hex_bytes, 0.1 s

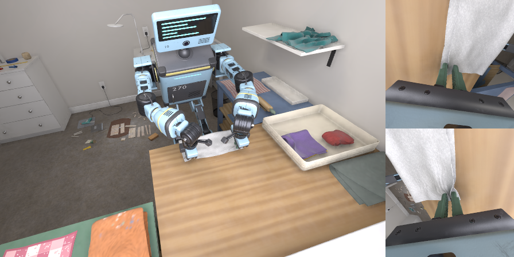R -83 704 663, -17 94 31, 24 34 -91, 10. L 169 705 718, 1 94 35, -22 -34 91, 13. Base. Camera 1488, -5 63 78, 100 8 0

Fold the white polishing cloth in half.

800800800800800800DDB800800800800800800E05800800800
